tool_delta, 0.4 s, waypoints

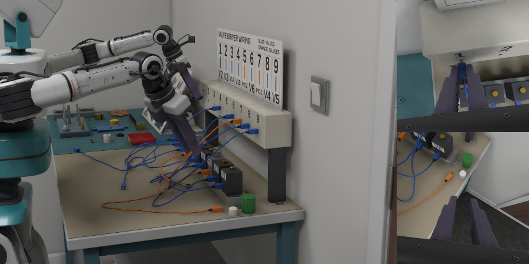R -23 405 1443, 39 86 32, 64 0 -77, 23. L -14 407 2197, 45 89 13, 28 0 -96, 13. Base. Camera 626, 0 24 97, 100 2 0

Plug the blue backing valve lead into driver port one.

R501500501500500500500 L511499507500501500487 B500500500
